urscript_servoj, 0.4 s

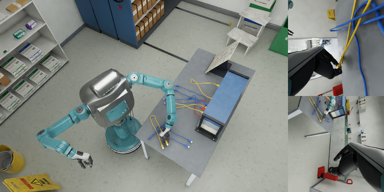R joints 96 94 -56 119 103 -69 -44, 433 -408 1181, 49 -28 -82, 49 87 0, 15, tips 15 26 124, 15 68 126, 6 44 74. L joints 61 50 -75 88 111 -32 -113, 560 175 846, 66 -20 -72, 29 96 0, 1, tips 15 -35 124, 17 -58 125, 6 -44 64. Torso joints 298. Base. Camera 970 -208 2526, -45 26 -85, 62 78 -9
servoj([1.6792, 1.6417, -0.9824, 2.0688, 1.7940, -1.2063, -0.7630]) # right
rq_move(216) # right
set_thumb([0.015, 0.026, 0.124]) # right
set_index([0.015, 0.068, 0.126]) # right
set_middle([0.006, 0.044, 0.074]) # right
servoj([1.0649, 0.8750, -1.3005, 1.5416, 1.9327, -0.5621, -1.9692]) # left
rq_move(251) # left
set_thumb([0.015, -0.035, 0.124]) # left
set_index([0.017, -0.058, 0.125]) # left
set_middle([0.006, -0.044, 0.064]) # left
set_torso([0.298])
set_base([0.000, 0.000, 0.0000])

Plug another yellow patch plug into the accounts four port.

servoj([1.6801, 1.6413, -0.9813, 2.0687, 1.7942, -1.2079, -0.7623]) # right
rq_move(217) # right
set_thumb([0.015, 0.025, 0.124]) # right
servoj([1.1736, 0.9319, -1.3205, 1.6382, 1.9166, -0.6037, -1.8593]) # left
rq_move(255) # left
set_thumb([0.018, -0.062, 0.112]) # left
set_index([0.021, -0.031, 0.112]) # left
set_middle([0.006, -0.044, 0.063]) # left
set_base([0.000, 0.000, -0.0002])
